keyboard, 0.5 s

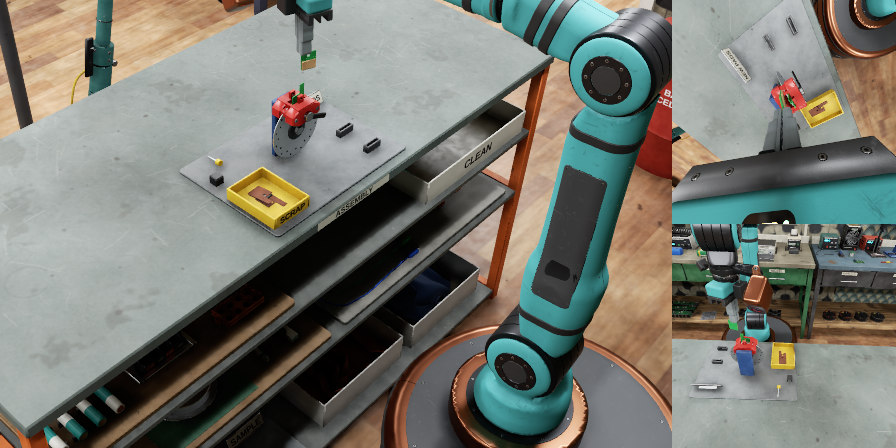R -21 831 1379, 1 100 0, 50 0 -86, 1. Camera 1071, 3 67 74, 100 -4 0

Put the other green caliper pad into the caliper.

> a11 f32 s10 q8 x1
